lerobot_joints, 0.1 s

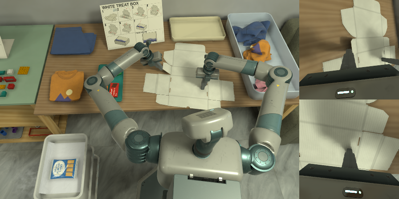R joints 96 24 -105 94 94 -78 69, 625 -89 775, 0 -1 -100, 0 -100 1, 0. L joints 75 43 -74 88 90 -65 45, 728 188 804, 25 -47 -85, 1 -88 48, 0. Torso joints 559. Base. Camera -260 169 1981, 53 5 -85, 11 -99 1
{"right_j1.pos": 95.8, "right_j2.pos": 23.8, "right_j3.pos": -104.9, "right_j4.pos": 93.7, "right_j5.pos": 94.5, "right_j6.pos": -77.6, "right_j7.pos": 68.7, "right_grip.pos": 0, "left_j1.pos": 75.5, "left_j2.pos": 43.5, "left_j3.pos": -74.0, "left_j4.pos": 88.4, "left_j5.pos": 90.1, "left_j6.pos": -65.4, "left_j7.pos": 45.3, "left_grip.pos": 0, "t1.pos": 559.0, "forward.pos": 0.0, "left.pos": 0.0, "turn_left.pos": 0.0}

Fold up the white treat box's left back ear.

{"right_j1.pos": 95.1, "right_j2.pos": 23.7, "right_j3.pos": -105.2, "right_j4.pos": 93.4, "right_j5.pos": 94.0, "right_j6.pos": -77.0, "right_j7.pos": 68.5, "right_grip.pos": 0, "left_j1.pos": 81.3, "left_j2.pos": 35.2, "left_j3.pos": -76.6, "left_j4.pos": 80.0, "left_j5.pos": 93.2, "left_j6.pos": -77.1, "left_j7.pos": 44.6, "left_grip.pos": 0, "t1.pos": 558.4, "forward.pos": 0.0, "left.pos": 0.0, "turn_left.pos": 0.0}
